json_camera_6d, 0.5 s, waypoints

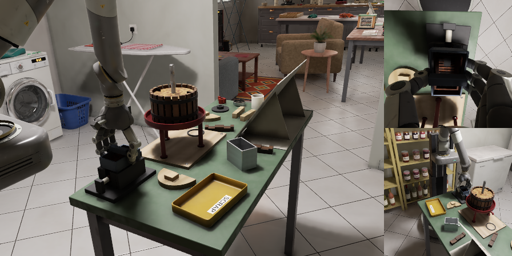R -237 86 1114, 2 92 39, -85 -19 49, 69, tips 0 -48 176, 30 45 178, 0 45 178, -30 44 178. Base. Camera 1495, -4 -92 -38
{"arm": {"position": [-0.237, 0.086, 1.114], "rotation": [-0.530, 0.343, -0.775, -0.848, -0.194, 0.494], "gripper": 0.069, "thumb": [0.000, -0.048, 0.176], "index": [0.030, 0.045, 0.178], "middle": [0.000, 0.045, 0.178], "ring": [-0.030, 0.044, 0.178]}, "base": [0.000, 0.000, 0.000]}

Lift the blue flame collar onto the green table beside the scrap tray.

{"arm": {"position": [-0.238, 0.065, 1.105], "rotation": [-0.537, 0.345, -0.770, -0.843, -0.188, 0.503], "gripper": 0.055, "thumb": [0.000, -0.023, 0.170], "index": [0.030, 0.031, 0.176], "middle": [0.000, 0.031, 0.176], "ring": [-0.030, 0.031, 0.176]}, "base": [0.000, 0.000, 0.000]}
